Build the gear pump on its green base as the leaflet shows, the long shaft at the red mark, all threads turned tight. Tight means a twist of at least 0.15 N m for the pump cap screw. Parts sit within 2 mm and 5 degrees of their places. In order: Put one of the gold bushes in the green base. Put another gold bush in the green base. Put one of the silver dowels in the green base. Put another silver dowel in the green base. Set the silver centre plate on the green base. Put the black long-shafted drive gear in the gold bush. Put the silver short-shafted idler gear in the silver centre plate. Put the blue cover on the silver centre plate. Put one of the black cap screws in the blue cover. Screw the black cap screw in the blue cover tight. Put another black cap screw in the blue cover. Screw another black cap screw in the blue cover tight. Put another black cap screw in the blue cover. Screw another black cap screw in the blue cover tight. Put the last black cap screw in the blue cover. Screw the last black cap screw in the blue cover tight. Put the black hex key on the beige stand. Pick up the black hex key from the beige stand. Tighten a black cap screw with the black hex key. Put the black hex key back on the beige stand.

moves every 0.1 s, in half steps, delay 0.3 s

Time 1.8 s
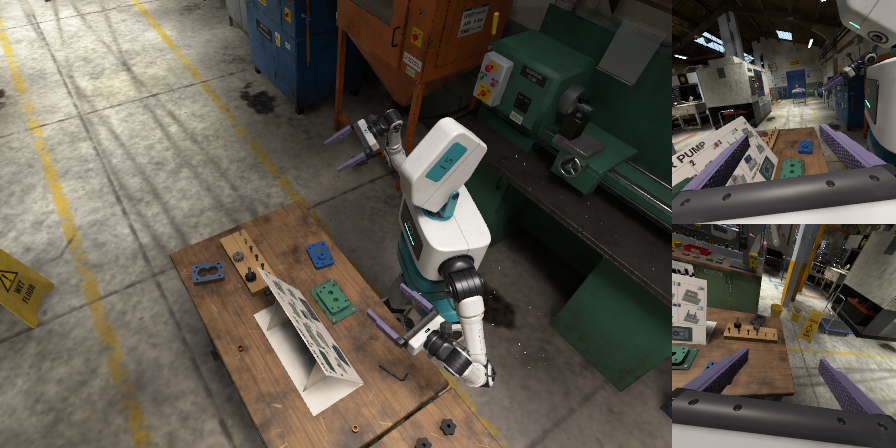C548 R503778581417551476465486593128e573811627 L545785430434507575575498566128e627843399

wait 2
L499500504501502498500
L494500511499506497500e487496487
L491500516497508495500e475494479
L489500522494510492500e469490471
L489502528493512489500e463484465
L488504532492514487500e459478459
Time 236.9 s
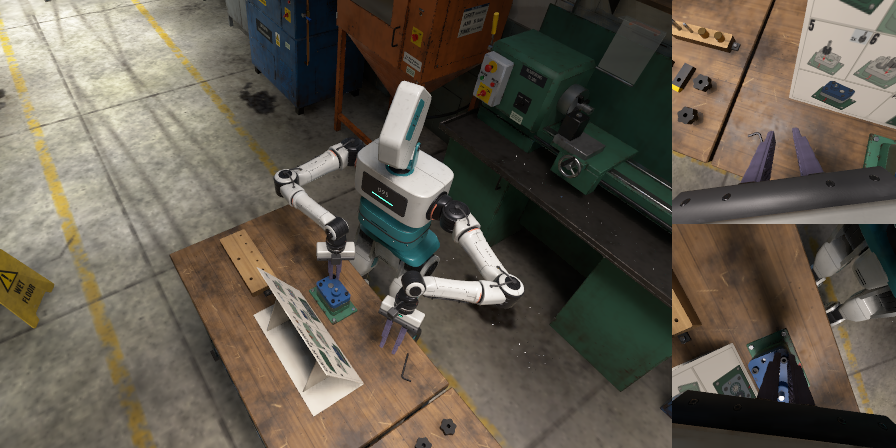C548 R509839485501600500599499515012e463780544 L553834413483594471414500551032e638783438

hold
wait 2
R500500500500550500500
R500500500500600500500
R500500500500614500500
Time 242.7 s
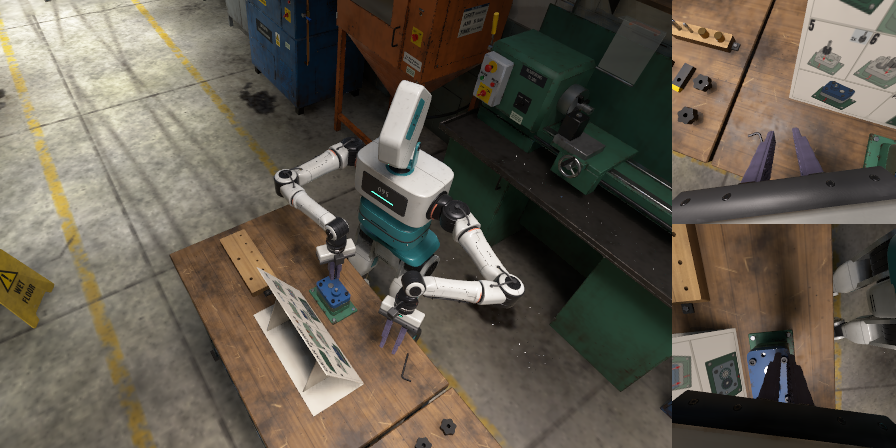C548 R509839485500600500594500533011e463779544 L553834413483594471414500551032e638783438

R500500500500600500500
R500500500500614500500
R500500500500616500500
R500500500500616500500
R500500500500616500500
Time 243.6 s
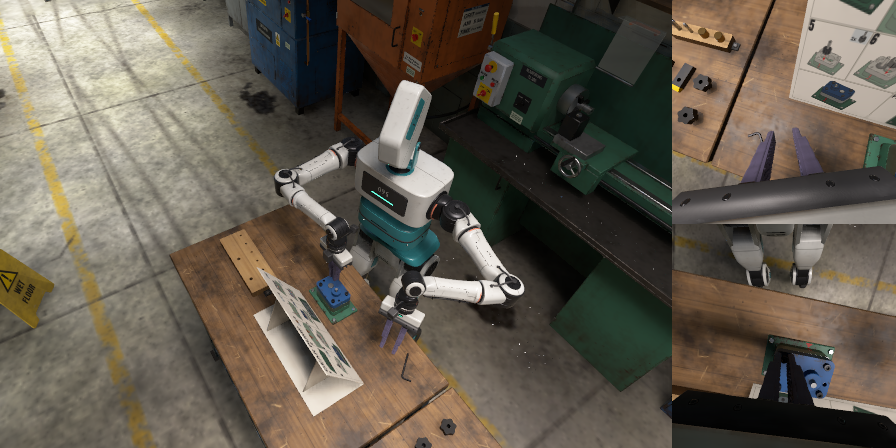C548 R509839485500600500550500414011e463779544 L553834413483594471414500551032e638783438

R500500500500616500500
R500500500500616500500
R500500500500616500500
R500500500500616500500
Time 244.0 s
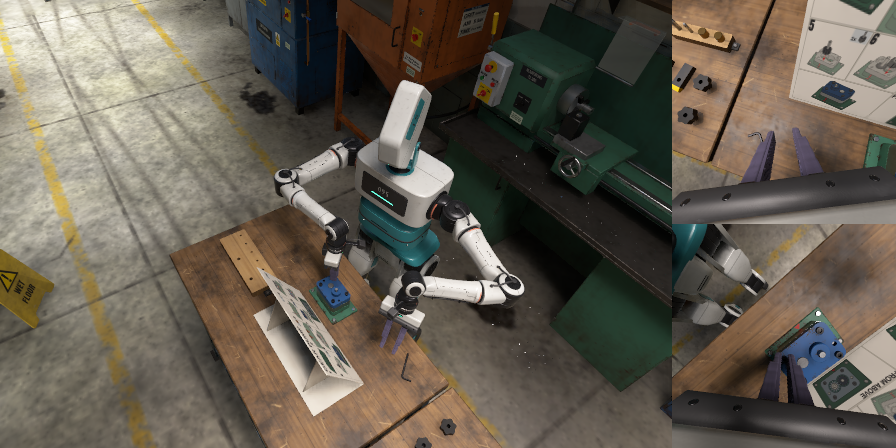C548 R509839485501600500464500407011e463779544 L553834413483594471414500551032e638783438

R500500500500616500500
R500500500500616500500
R500500500500616500500
R500502500500616500500
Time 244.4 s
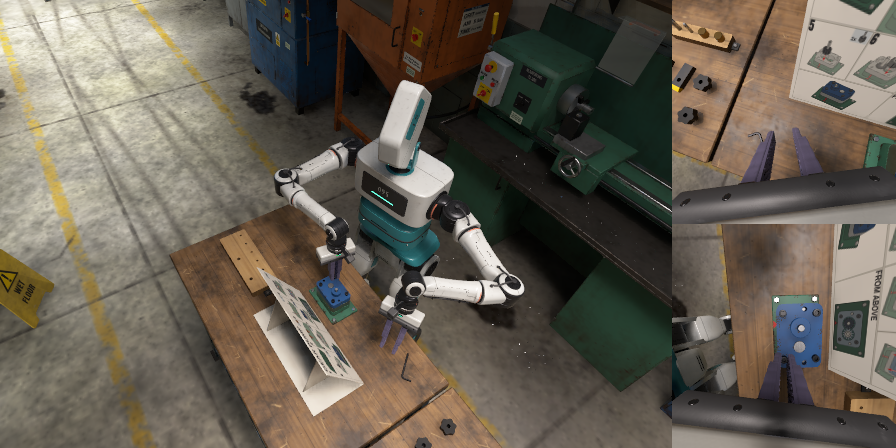C548 R509839485500600500405500470011e463779544 L553834413483594471414500551032e638783438

R500502500500616500500
R500502500500616500500
R500502500500616500500
R500502500501616498508
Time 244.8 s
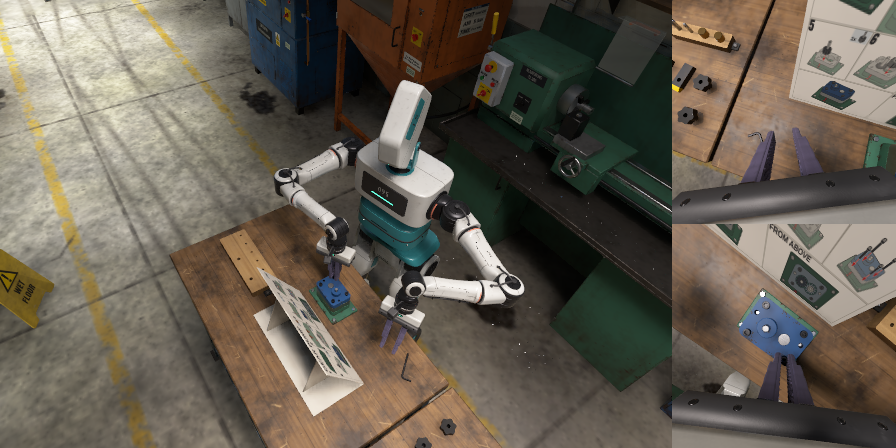C548 R509839485500600500417500556011e463779544 L553834413483594471414500551032e638783438

R500502500501616498500e500494500
R500502500500600500500
R500500500500516500500
R500500500500428500500
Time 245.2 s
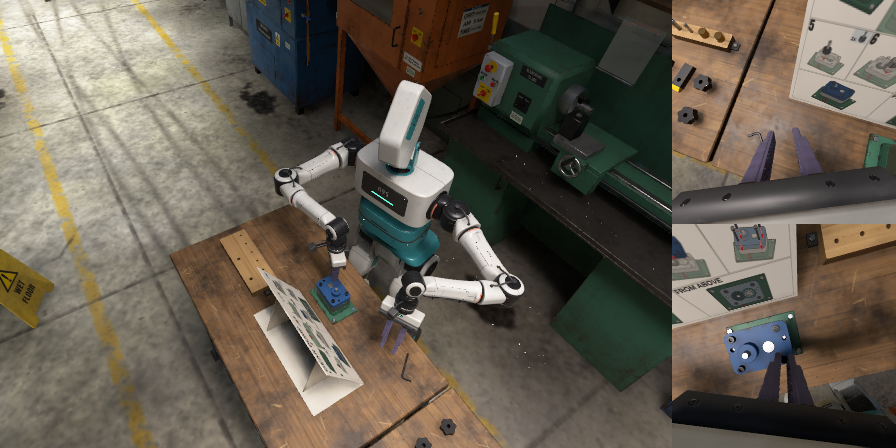C548 R509839485501600500492500600011e463778544 L553834413483594471414500551032e638783438

R498500499500392500500
R500500500500384500500
R500498500500384500500
R500498500500384500500
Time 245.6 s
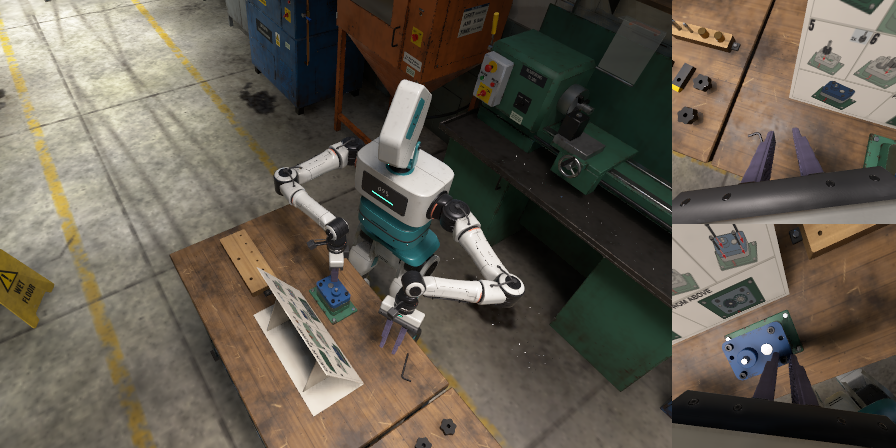C548 R509840485500600500484500599019e463778545 L553834413483594471414500551032e638782438

R500500500500384500500
R500502500500384500500
R500500500498384499500
R500500500498384499500
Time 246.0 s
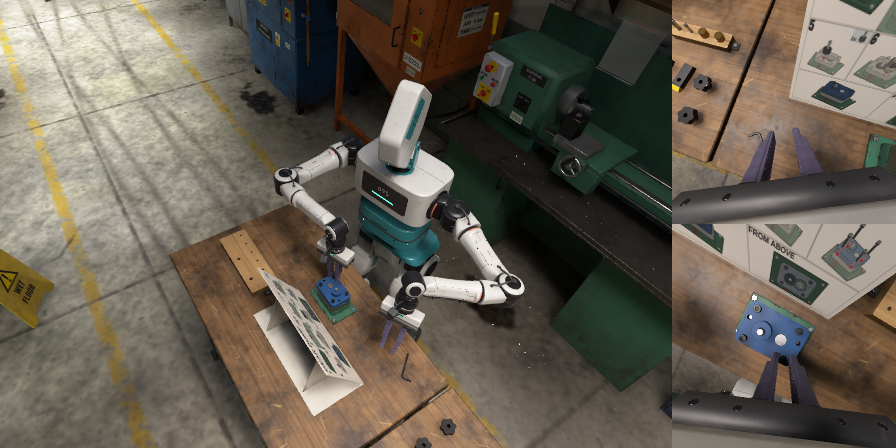C548 R509839485501600500413500549019e463778544 L553834413483594471414500551032e638782438

R500500500499384502500
R500500500499384502500
R500500500500384500500
R500500500500384500500
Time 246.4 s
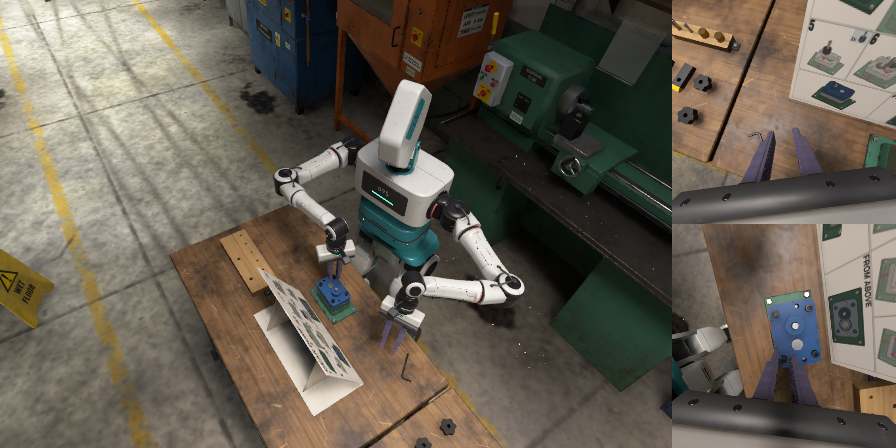C548 R509840485500600500407500463019e463778545 L553834413483594471414500551032e638782438

R500500500500384500500
R500500500500384500500
R500500500500384500500
R500500500500384500500
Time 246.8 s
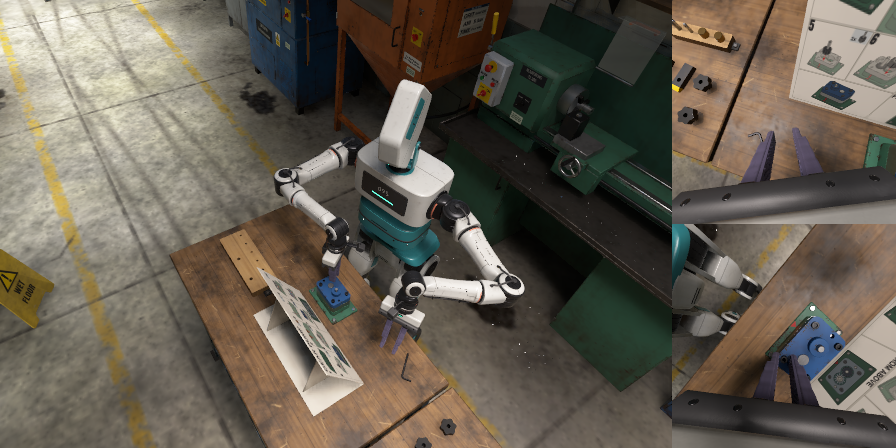C548 R509840485500600500471500404019e463779544 L553834413483594471414500551032e638782438

R500500500500384500500
R500500500500384500500
R500500500500384500500
R500500500499384502489
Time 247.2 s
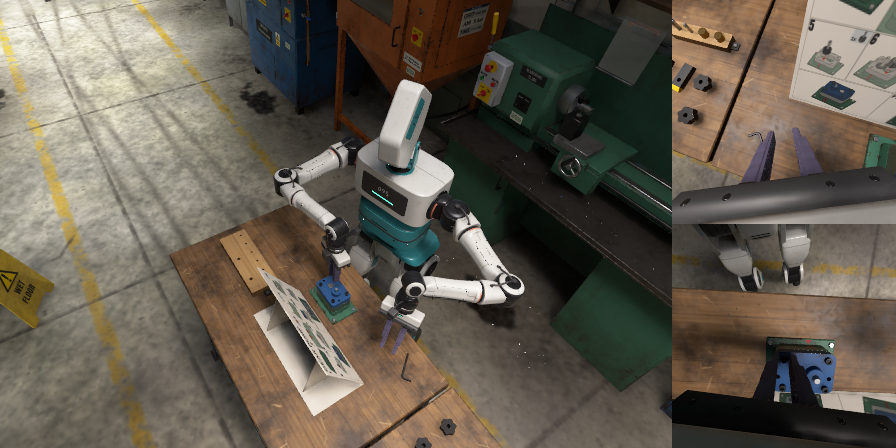C548 R509840485500600500557499418019e463779544 L553834413483594471414500551032e638782438

R500500500499384502500
R500500500500392500500
R500500500500434500500
R500500500500478500500
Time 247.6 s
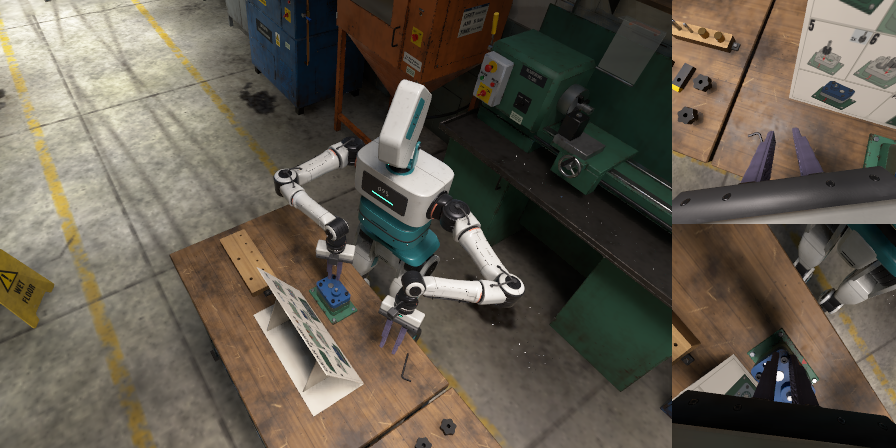C548 R509840485500600500600500493019e463779544 L553834413483594471414500551032e638782438

hold
hold
hold
hold
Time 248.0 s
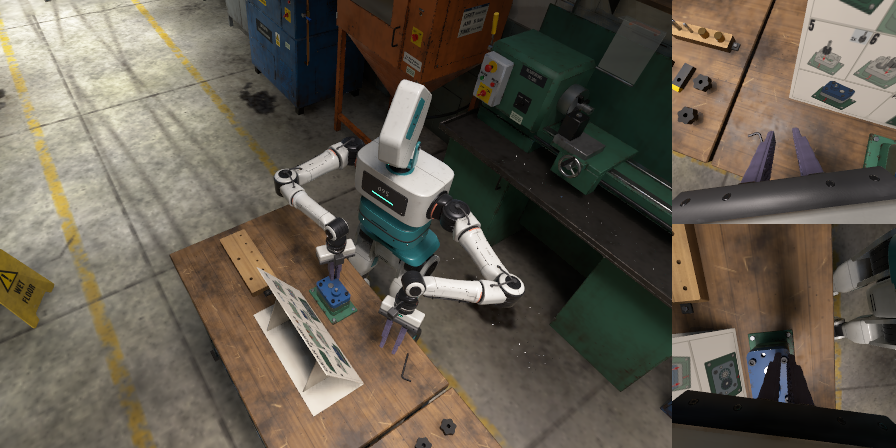C548 R509840485501600500594499534011e463779544 L553834413483594471414500551032e638782438

R500500500500550500500
R500500500500600500500
R500500500500614500500
R500500500500616500500
R500500500500616500500
R500500500500616500500
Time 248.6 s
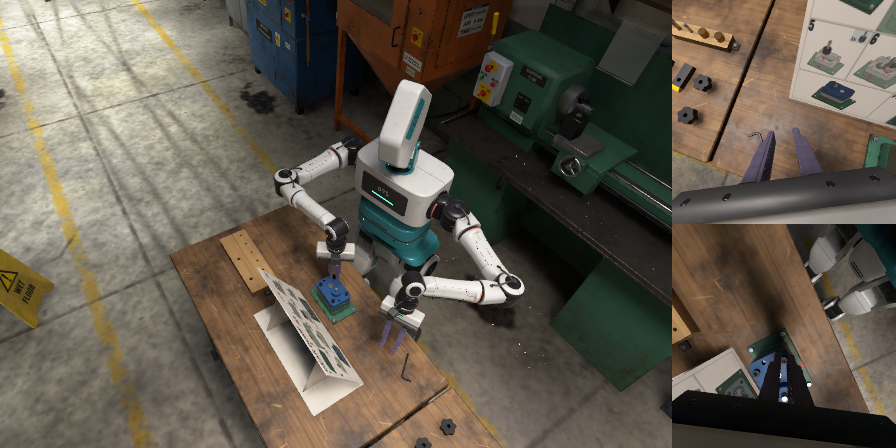C548 R509840485501600500599499485011e463779544 L553834413483594471414500551032e638782438

R500500500500616500500
R500500500501616498500
R500500500501616498500
R500500500500616500500
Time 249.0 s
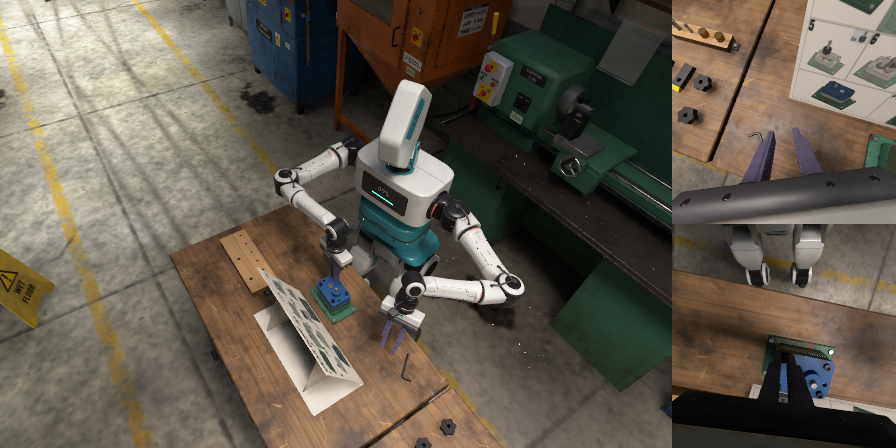C548 R509840485500600500550500414011e463779544 L553834413483594471414500551032e638782438

R500500500500616500500
R500500500500616500500
R500500500500616500500
R500500500500616500500
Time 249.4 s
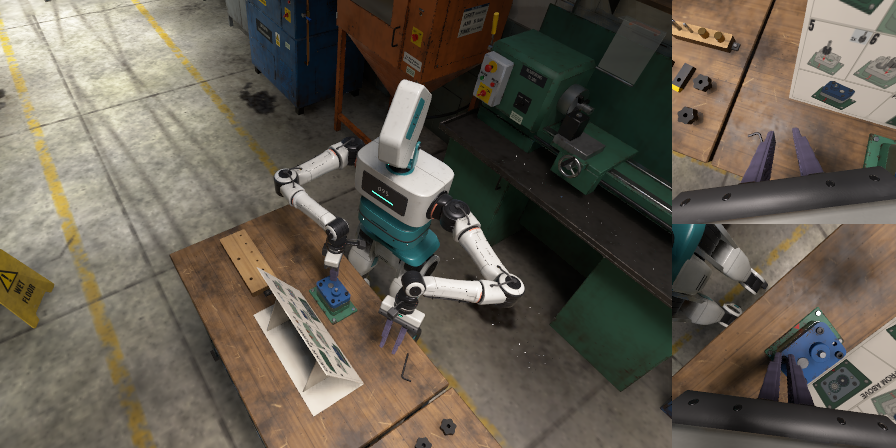C548 R509840485500600500464500407011e463779544 L553834413483594471414500551032e638782438

R500500500501616498500
R500500500501616498500
R500500500500616500500
R500500500500616500500
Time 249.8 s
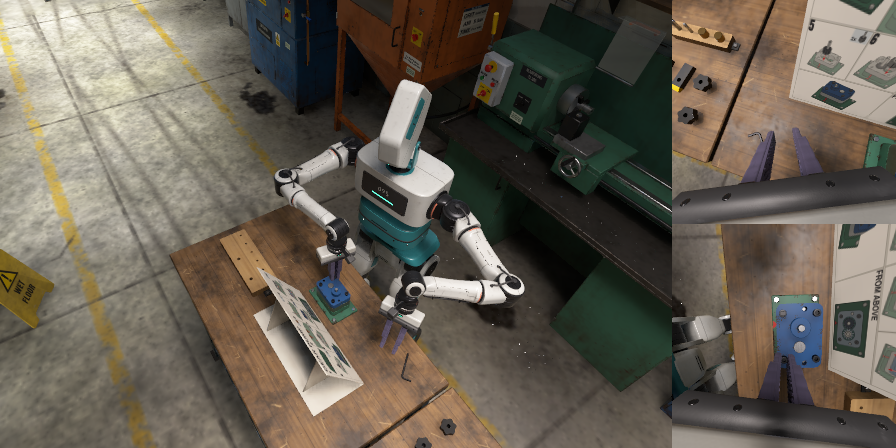C548 R509840485500600500405500470011e463779544 L553834413483594471414500551032e638782438

R500500500500616500500
R500500500500616500500
R500500500502616501500
R500500500502616501508
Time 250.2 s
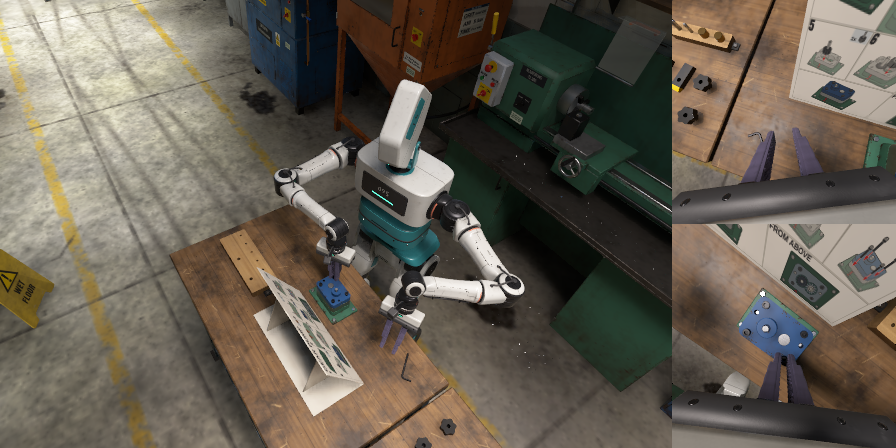C548 R509840485501600500417501556011e463779544 L553834413483594471414500551032e638782438

R500500500500616500500
R500500500500600500500e500494500
R500500500500518500500
R500500500500430500500
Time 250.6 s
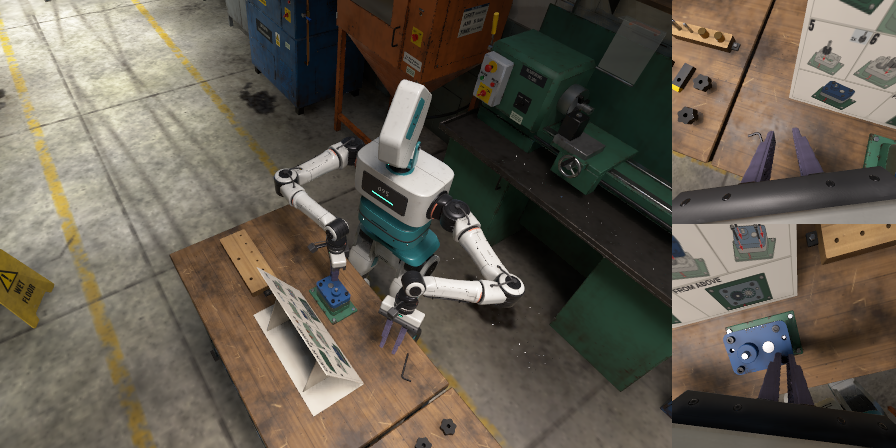C548 R509840485500600500492500600011e463779544 L553834413483594471414500551032e638782438

R500500500500394500500
R500500500500386500500
R500500500500386500500
R500500500500386500500
